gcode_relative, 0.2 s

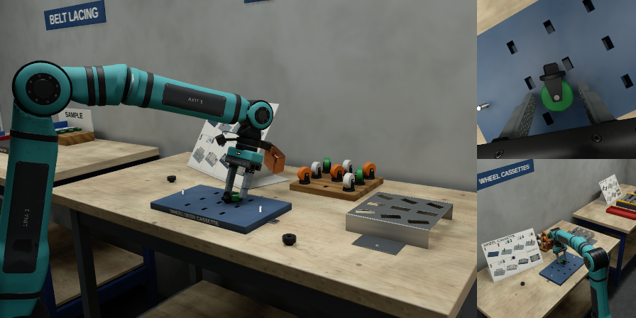R 651 -51 49, -34 -4 -94, -13 99 0, 60. Camera 89 -1094 420, 47 85 -23, 87 -49 -4

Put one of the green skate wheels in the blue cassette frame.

G91 G1 X0.1 Y0.0 Z0.5 A-0.3 B2.5 C0.1 S59.5
